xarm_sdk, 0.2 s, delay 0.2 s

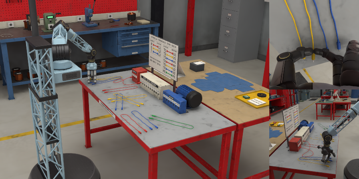R 547 609 25, 0 -3 -100, -43 -90 2, 0, tips 0 -14 157, 30 115 165, 0 8 160, -30 115 164. Camera -655 -2411 1222, 45 81 -38, 87 -49 0
arm.set_servo_cartesian([546.7, 609.3, 25.5, 178.6, -0.8, -25.5])
arm.set_gripper_position(0)
arm.move_thumb(0.0, -14.4, 157.3)
arm.move_index(30.3, 115.1, 165.1)
arm.move_middle(0.0, 7.8, 159.8)
arm.move_ring(-30.3, 115.4, 164.3)

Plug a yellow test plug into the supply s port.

arm.set_servo_cartesian([546.6, 609.6, 47.5, 178.4, -0.8, -25.5])
arm.move_thumb(0.0, -9.8, 155.4)
arm.move_index(30.3, 116.0, 164.0)
arm.move_middle(0.0, -0.8, 155.4)
arm.move_ring(-30.3, 107.5, 169.6)
